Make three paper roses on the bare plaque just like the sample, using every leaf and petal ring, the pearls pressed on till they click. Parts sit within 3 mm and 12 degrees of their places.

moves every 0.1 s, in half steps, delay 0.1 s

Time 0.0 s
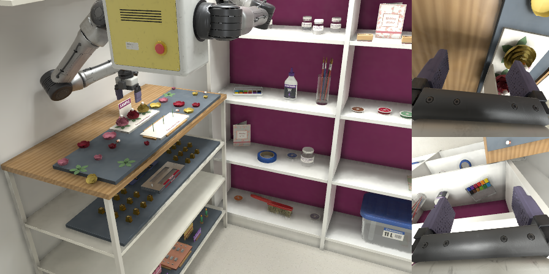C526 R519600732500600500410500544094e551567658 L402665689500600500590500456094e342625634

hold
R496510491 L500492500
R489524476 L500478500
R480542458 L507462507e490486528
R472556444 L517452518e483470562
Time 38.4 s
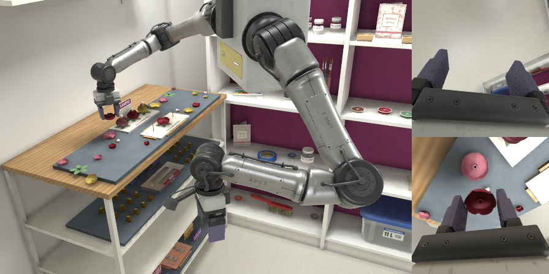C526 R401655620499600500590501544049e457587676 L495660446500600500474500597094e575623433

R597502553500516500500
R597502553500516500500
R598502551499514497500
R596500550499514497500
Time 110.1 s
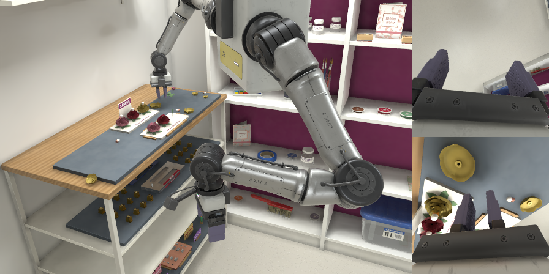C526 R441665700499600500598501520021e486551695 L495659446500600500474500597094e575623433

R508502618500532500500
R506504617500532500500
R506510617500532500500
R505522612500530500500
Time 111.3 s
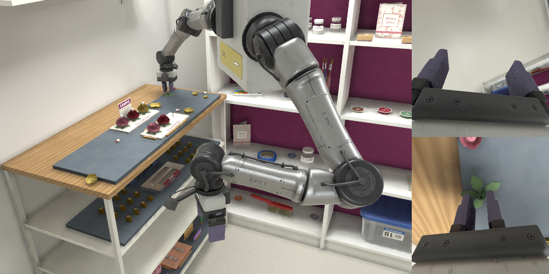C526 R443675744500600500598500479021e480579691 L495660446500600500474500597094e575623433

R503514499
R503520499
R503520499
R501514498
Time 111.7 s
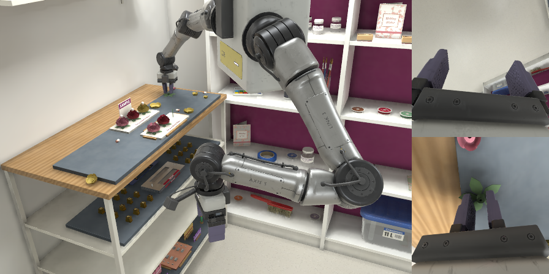C526 R444678744500600500598500480021e480583690 L495659446500600500474500597094e575623433

hold
R499500502
R499498502500500500489
hold
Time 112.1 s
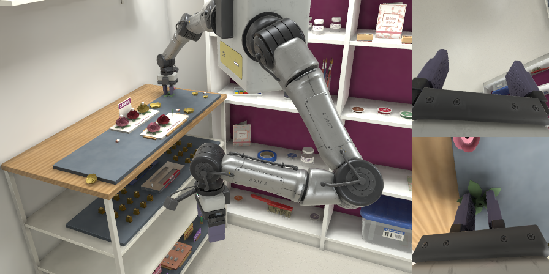C526 R444680744500600500598500480021e480583690 L495659446500600500474500597094e575623433

R500500500
hold
hold
hold
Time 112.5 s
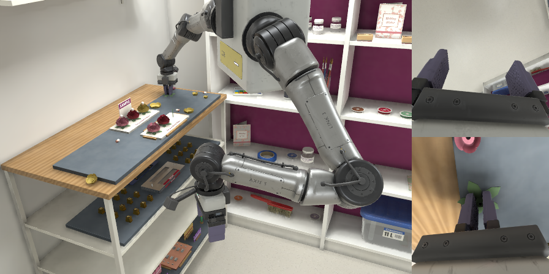C526 R444679744500600500598500480012e480584690 L495659446500600500474500597094e575623433

R500486500
R500472500
R500452500502502501500
R500442491
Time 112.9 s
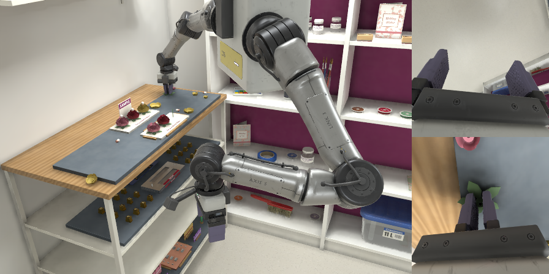C526 R444676744500600500598500479012e481577692 L495659446500600500474500597094e575623433

R504424475500506500500
R505416453498510499500
R510424427500514500500e535380511
R513444406500516500500e534396504
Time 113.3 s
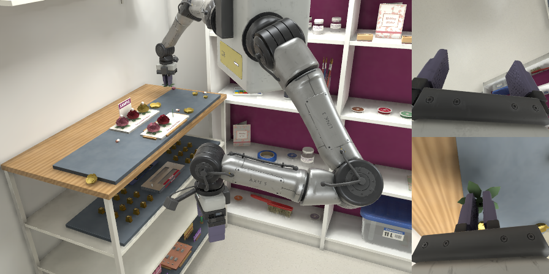C526 R445660737500600501597500474012e486554695 L495660446500600500474500597094e575623433

R516468392497518501500
R516482387497518501500
R516494383498518499500
R516500383498518499500
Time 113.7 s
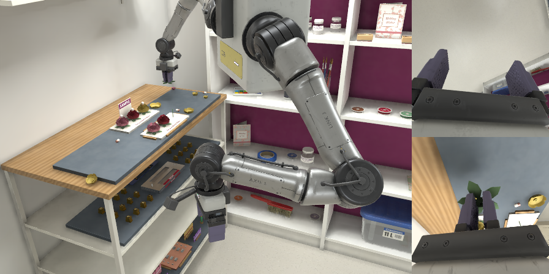C526 R448654715499600501593501463012e489539694 L495660446500600500474500597094e575623433

R516502383498520499500
R516502383500520500500
R516502383500520500500e464474482
R516502383498520499500
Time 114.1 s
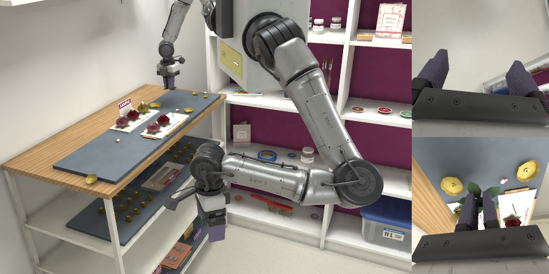C526 R451654691500600501587501451012e483532691 L495660446500600500474500597094e575623433

R516502387498518499500
R514504395499518502500
R511508416499516502500
R508510439500512500500
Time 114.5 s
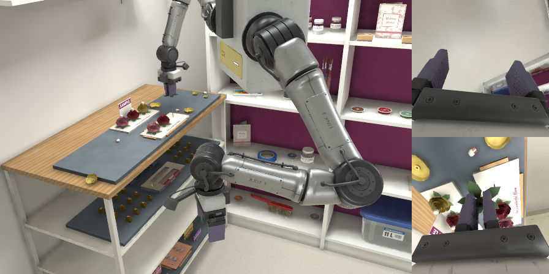C526 R454654669500600501580501440012e483536692 L495659446500600500474500597094e575623433

R503506468
hold
hold
hold
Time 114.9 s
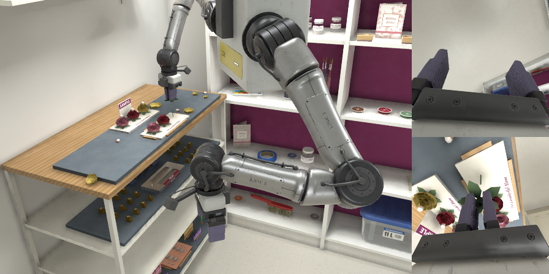C526 R455655663500600501578501437012e483538692 L495659446500600500474500597094e575623433

hold
R503520499
R503538499498500499500
R501550498
R500546500
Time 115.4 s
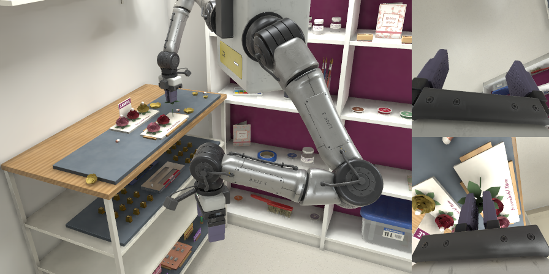C526 R455660663500600500578500437012e483545693 L495659446500600500474500597094e575623433

R500534500
R500522500
R499516502
R500514500
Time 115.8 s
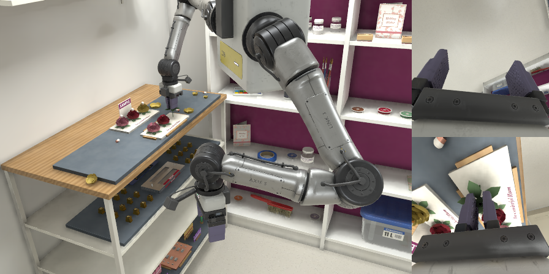C526 R455667663500600500578500437012e483551694 L495659446500600500474500597094e575623433

hold
R500502500
hold
hold
R500512500
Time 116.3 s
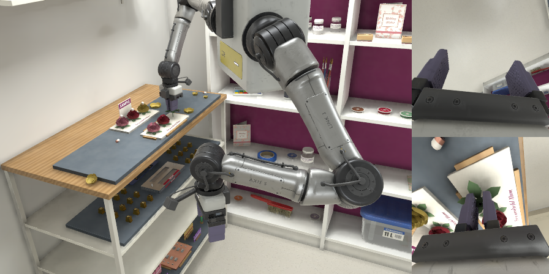C526 R455668663500600500578500437012e483552694 L495659446500600500474500597094e575623433

R500526500
R500534500
R500532500
R500526500
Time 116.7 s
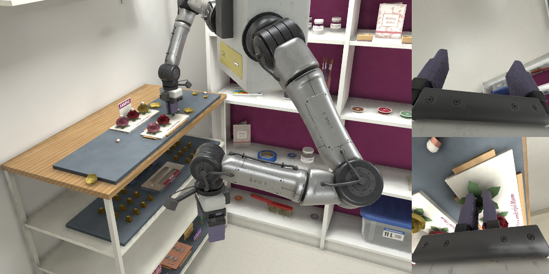C526 R455673663500600500578500437012e483558694 L495659446500600500474500597094e575623433

R500520500500500500508
hold
R500504500
hold
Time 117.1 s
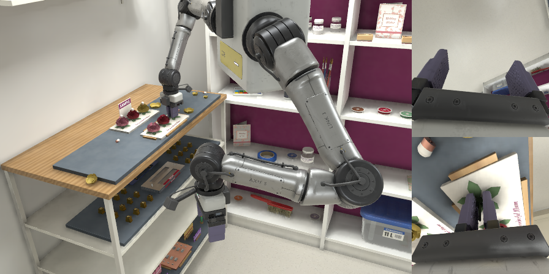C526 R455677663500600500578500437012e483561695 L495659446500600500474500597094e575623433

hold
hold
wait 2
R500484500
R500466500
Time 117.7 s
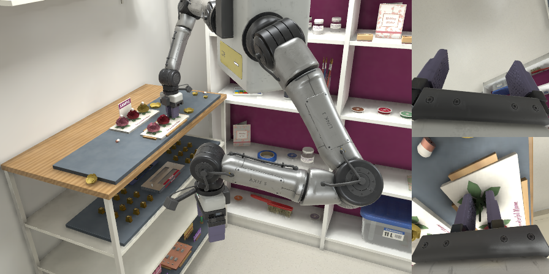C526 R455677663500600500578500437020e483560695 L495659446500600500474500597094e575623433

R499450502
R496444503500498500491
R486456520500490500500
R472476542500478500500
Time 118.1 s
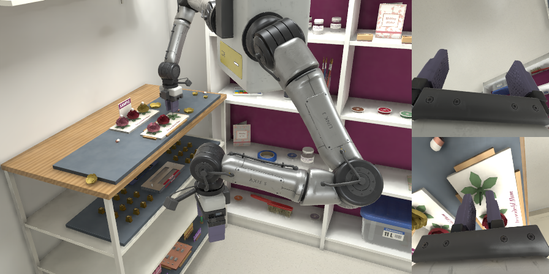C526 R455667663500600500579500438020e482549694 L495659446500600500474500597094e575623433

R462492564500470500500
R454496575500464500500
R451498581500462500500
R449500580500460500500
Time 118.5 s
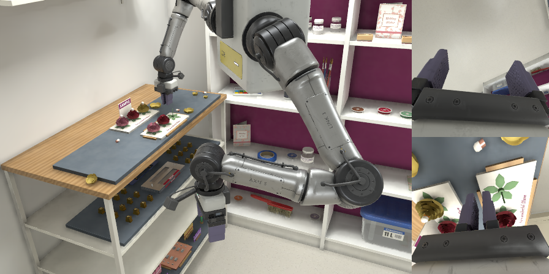C526 R446665677500600500590500457011e481547693 L495659446500600500474500597094e575623433

R450506578499460502500
R450512578499460502500
R453522577500460500500
R456532570502464501500
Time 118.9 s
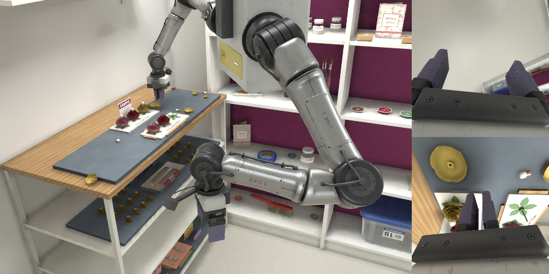C526 R436666693500600499599500483011e482554694 L495659446500600500474500597094e575623433

R470542547502472501500
R484544528500482500500
R495530511
R498510504502498501500
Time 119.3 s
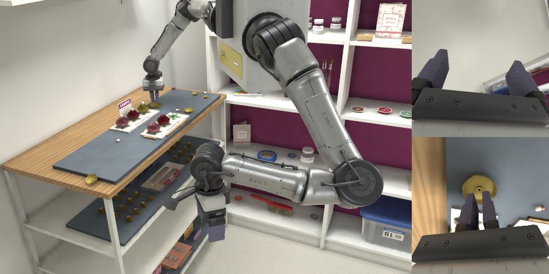C526 R431674702500600499600500500011e482566694 L495659446500600500474500597094e575623433

hold
hold
R502506501
R500514500
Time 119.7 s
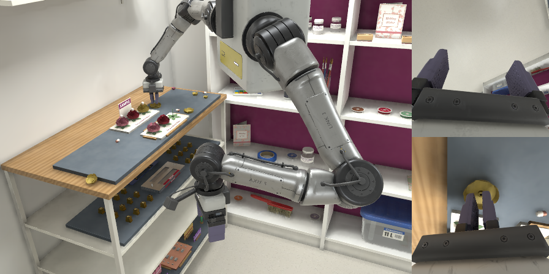C526 R430675702500600500600500500011e482566694 L495659446500600500474500597094e575623433

R500520500
R501520498500500500512
R500514500
hold
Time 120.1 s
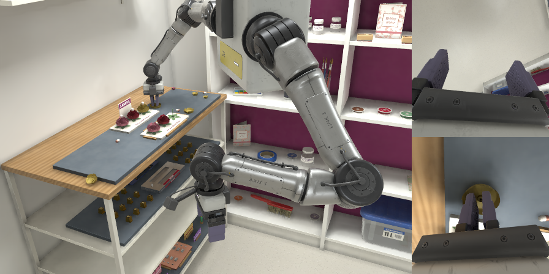C526 R431678702500600500600500500011e482570694 L495659446500600500474500597094e575623433

hold
hold
hold
hold
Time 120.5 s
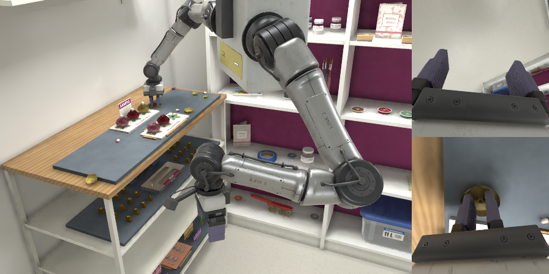C526 R430679702500600500600500500019e482570694 L495659446500600500474500597094e575623433

hold
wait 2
R500486500
R500470500
R501452498
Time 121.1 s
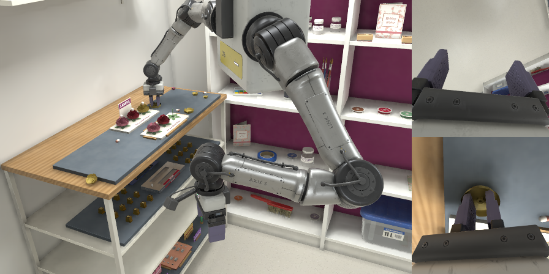C526 R430676702500600500600500500020e482567694 L495659446500600500474500597094e575623433

R505440494
R514422480500502500500
R523410462
R538420438500502500500
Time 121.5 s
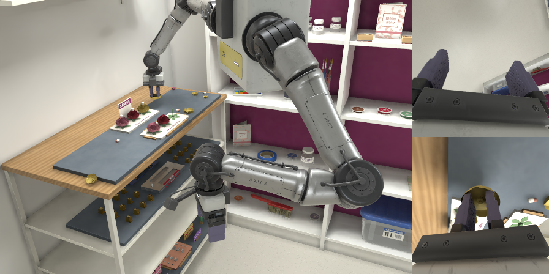C526 R433661698499600500600501500020e482549694 L495659446500600500474500597094e575623433

R552442419498504499500
R561470405498504499500
R563488402498504499500
R562500399498504499500
